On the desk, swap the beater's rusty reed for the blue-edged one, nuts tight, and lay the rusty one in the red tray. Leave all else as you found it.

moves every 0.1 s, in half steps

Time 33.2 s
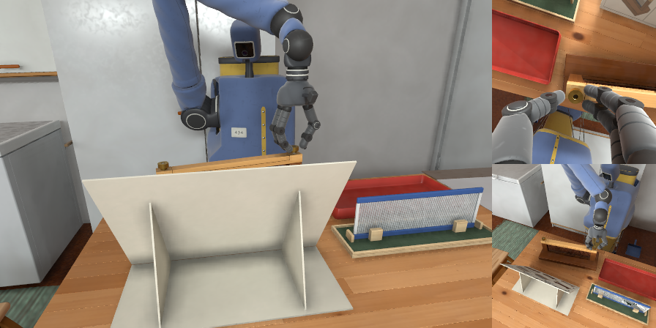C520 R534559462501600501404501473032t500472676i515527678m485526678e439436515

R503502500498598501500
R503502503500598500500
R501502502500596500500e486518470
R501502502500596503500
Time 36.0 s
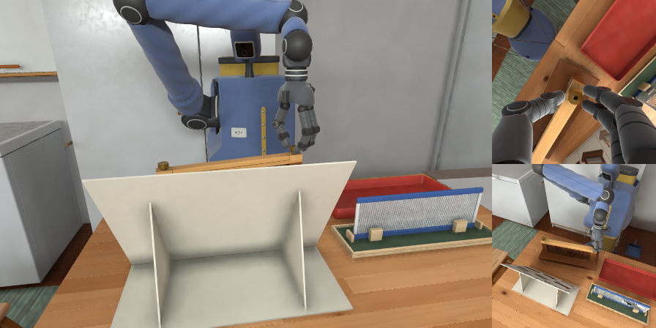C520 R533560462500600500567500425030t500472676i515525678m485525678e426463484

R503502503500510500500i500495500m500495500e499490508
R503502503500508500500t500504500i500495500m500495500e502488512
Rt500506500i500495500m500495500
Rt500506500i500495500m500499500
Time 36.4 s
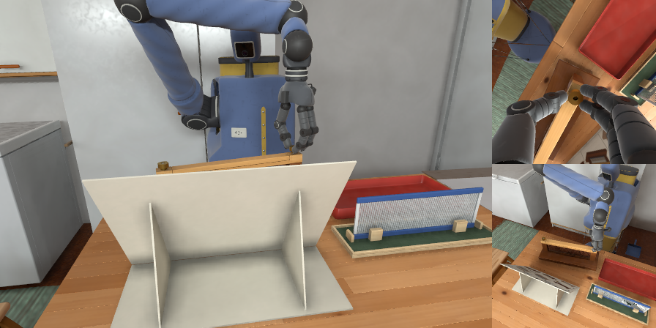C520 R533560462500600500563500423019t500478677i515519678m485521679e427462485

R501500502i500495500
Rt500501499i500499499m500498499
Rt500506497i500496498m500493498
Rt500509496i500493497m500491497
hold
R501500502500476500500e504478520
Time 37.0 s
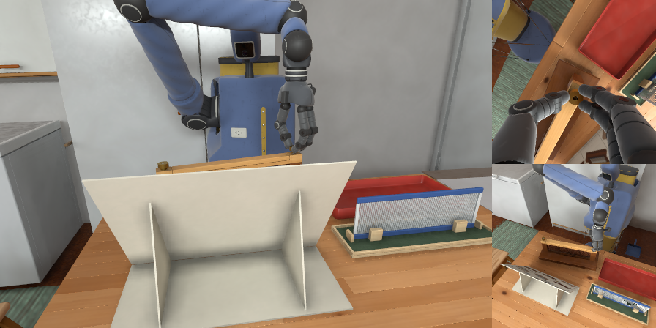C520 R533560462500600500565500424016t500480676i515517678m485519678e426462485

R501500502500440500500
R501500502500420500500t500510497m500492498e505474525
R502500499500410500500t500511496i500493498m500491497
R503500500500406500500t500513495i500492497m500490497e506476526
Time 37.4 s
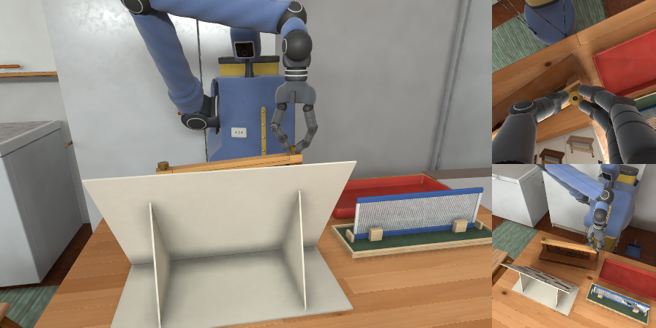C520 R533560462500600500597500477015t500480677i515516677m485519678e428456490

R503500500500404500500
R503500500500406500500e506476526
R504500499502410499500
R506500501502414499500e500490510
